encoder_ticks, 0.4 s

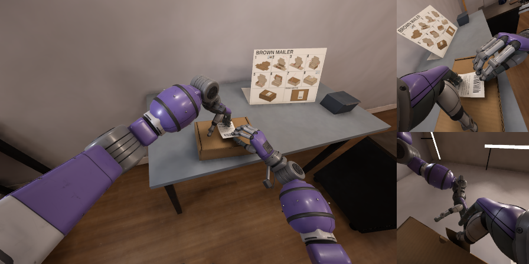R joints 18 18 2 85 134 -52 -110, 496 -149 935, 66 67 -35, 25 24 94, 15, tips 15 32 125, 22 62 125, 3 62 125, -12 62 121. L joints 77 3 -56 66 51 -74 1, 545 -89 926, -17 8 -98, -64 75 17, 96, tips 15 12 123, 21 -106 124, 4 -105 125, -13 -107 122. Torso joints 483. Base. Head 0 49. Camera 135 1 1372, 66 0 -75, 0 -100 0
2257,2255,2067,3015,3571,1451,797,15,15,32,125,22,62,125,3,62,125,-12,62,121,2922,2079,1406,2795,2624,1209,2060,96,15,12,123,21,-106,124,4,-105,125,-13,-107,122,483,0,0,2048,2048,2603

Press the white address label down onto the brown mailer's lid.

2251,2255,2070,3022,3571,1451,799,15,15,32,125,22,62,125,4,62,125,-12,63,121,2928,2065,1402,2757,2632,1203,2046,96,15,12,123,21,-106,125,4,-119,123,-13,-107,122,483,0,0,2048,2048,2603
